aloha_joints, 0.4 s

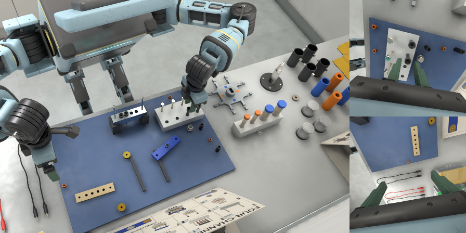R joints 154 52 -95 92 110 -107 -42, 513 -320 244, 0 1 -100, 99 -10 0, 110. L joints 142 44 -97 114 -76 91 -27, 468 188 112, 0 1 -100, 100 -9 0, 30. Torso joints 301. Base. Camera 943 -278 1066, -41 34 -85, 50 86 11
[2.473, 0.770, -1.687, 1.981, -1.328, 1.582, -0.463, 0.28, 2.693, 0.907, -1.665, 1.605, 1.923, -1.874, -0.729, 1.00, 0.301, 0.000, 0.000, 0.000]

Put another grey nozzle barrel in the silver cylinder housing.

[2.457, 0.774, -1.720, 2.001, -1.360, 1.533, -0.445, 0.28, 2.692, 0.908, -1.666, 1.606, 1.922, -1.873, -0.729, 1.00, 0.301, 0.000, 0.000, 0.000]
